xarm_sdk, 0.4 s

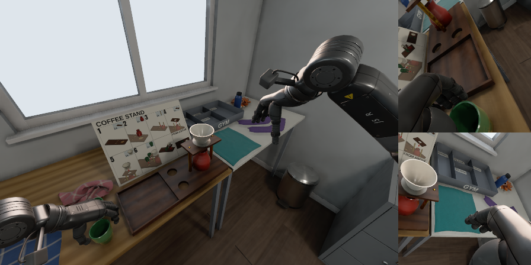R 473 -266 1115, 0 0 -100, 100 0 0, 96, tips 15 -12 123, 21 106 124, 4 106 125, -13 107 122, -28 104 102. L 383 250 840, 0 0 -100, -64 76 0, 65, tips 15 -7 124, 21 -87 125, 4 -86 125, -12 -88 122, -27 -88 109. Base. Camera 125 -13 1351, 82 -13 -55, -14 -99 1
right.set_servo_cartesian([473.0, -266.4, 1114.7, -179.8, -0.1, 90.0])
right.set_gripper_position(850)
right.move_thumb(15.0, -12.0, 123.1)
right.move_index(21.1, 105.6, 124.2)
right.move_middle(4.0, 106.3, 125.3)
right.move_ring(-12.5, 106.7, 121.6)
right.move_little(-28.1, 104.4, 102.2)
left.set_servo_cartesian([383.2, 250.3, 839.9, -179.9, 0.1, -139.9])
left.set_gripper_position(574)
left.move_thumb(15.1, -6.7, 124.4)
left.move_index(21.1, -87.4, 125.5)
left.move_middle(4.1, -85.8, 125.3)
left.move_ring(-12.4, -88.1, 121.8)
left.move_little(-27.4, -87.6, 109.2)
base.move(0.0, 0.0, 0.0)

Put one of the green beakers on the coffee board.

right.set_servo_cartesian([472.8, -266.3, 1114.9, -179.8, -0.1, 90.0])
left.set_gripper_position(458)
left.move_thumb(15.1, -12.8, 124.4)
left.move_index(21.1, -79.3, 125.5)
left.move_middle(4.1, -77.9, 125.3)
left.move_ring(-12.4, -79.9, 121.8)
left.move_little(-27.4, -80.1, 109.3)
base.move(0.1, -0.1, 0.0)
